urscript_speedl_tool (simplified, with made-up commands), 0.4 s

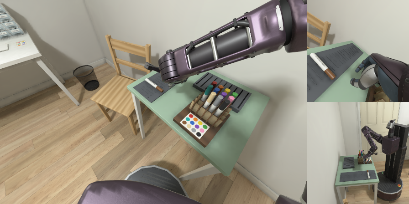R 82 321 350, -5 98 19, 56 -13 82, 11, tips 13 23 104, 13 56 105, 5 36 62, -8 34 55, -18 33 50. Base. Camera 411, 0 79 61, 100 0 0

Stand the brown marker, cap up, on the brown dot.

speedl(in_tool([0.076, -0.012, 0.103, 0.08, 0.79, 0.46]), a=5)
rq_move(219)
set_thumb([0.000, 0.000, 0.000])
set_index([0.000, 0.000, 0.000])
set_middle([0.000, 0.000, 0.000])
set_ring([0.000, 0.000, 0.000])
set_little([0.000, 0.000, 0.000])
set_base([0.000, 0.000, 0.000])
